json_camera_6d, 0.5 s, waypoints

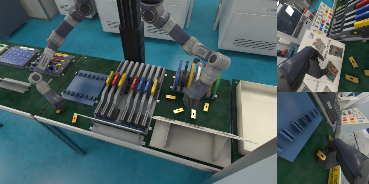R -514 108 1081, -6 82 57, 94 24 -25, 10, tips 15 29 125, 15 65 126, 6 43 75, -10 40 66, -21 39 60. L 265 54 824, 15 70 70, 88 -42 23, 17, tips 15 -24 124, 15 -69 125, 6 -43 74, -10 -40 66, -22 -39 60. Base. Camera 1716, -7 -59 -80
{"right": {"position": [-0.514, 0.108, 1.081], "rotation": [0.339, -0.519, 0.785, 0.939, 0.237, -0.249], "gripper": 0.010, "thumb": [0.015, 0.029, 0.125], "index": [0.015, 0.065, 0.126], "middle": [0.006, 0.043, 0.075], "ring": [-0.010, 0.040, 0.066], "little": [-0.021, 0.039, 0.060]}, "left": {"position": [0.265, 0.054, 0.824], "rotation": [-0.454, -0.581, 0.675, 0.879, -0.417, 0.232], "gripper": 0.017, "thumb": [0.015, -0.024, 0.124], "index": [0.015, -0.069, 0.125], "middle": [0.006, -0.043, 0.074], "ring": [-0.010, -0.040, 0.066], "little": [-0.022, -0.039, 0.060]}, "base": [0.000, 0.000, 0.000]}

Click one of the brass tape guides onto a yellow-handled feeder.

{"right": {"position": [-0.515, 0.100, 1.069], "rotation": [0.339, -0.519, 0.785, 0.939, 0.236, -0.249], "gripper": 0.000, "thumb": [0.016, 0.041, 0.121], "index": [0.017, 0.053, 0.123], "middle": [0.006, 0.043, 0.070], "ring": [-0.010, 0.040, 0.062], "little": [-0.020, 0.039, 0.056]}, "left": {"position": [0.265, 0.054, 0.824], "rotation": [-0.454, -0.581, 0.675, 0.879, -0.417, 0.232], "gripper": 0.018, "thumb": [0.015, -0.024, 0.124], "index": [0.015, -0.069, 0.125], "middle": [0.006, -0.043, 0.073], "ring": [-0.010, -0.040, 0.066], "little": [-0.021, -0.040, 0.059]}, "base": [0.000, 0.000, 0.000]}
